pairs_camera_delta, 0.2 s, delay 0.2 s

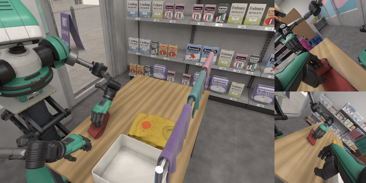R -241 250 665, 9 74 67, 38 -65 66, 35, tips 15 22 124, 21 72 125, 4 72 125, -13 72 121, -27 75 110. L -213 169 899, -10 92 39, 49 -30 82, 32, tips 15 -24 124, 21 -71 126, 4 -71 125, -12 -71 122, -28 -73 109. Base. Camera 666, -2 -84 -55

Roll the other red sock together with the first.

R: position x=+0 y=+0 z=+0 grip=-1 thumb thumb_x=+0 thumb_y=+0 thumb_z=+0 index index_x=+0 index_y=+0 index_z=+0 middle middle_x=+0 middle_y=-1 middle_z=+0 ring ring_x=+0 ring_y=-1 ring_z=+0 little little_x=+0 little_y=+0 little_z=+0 | L: position x=-2 y=-14 z=-13 rotation rx=+8.2 ry=+2.6 rz=-4.2 grip=+6 thumb thumb_x=+0 thumb_y=+4 thumb_z=+0 index index_x=+0 index_y=-2 index_z=+0 middle middle_x=+0 middle_y=-2 middle_z=+0 ring ring_x=+0 ring_y=-2 ring_z=+0 little little_x=+0 little_y=-4 little_z=+0 | base forward=+0 left=+0 turn_left=+0.0
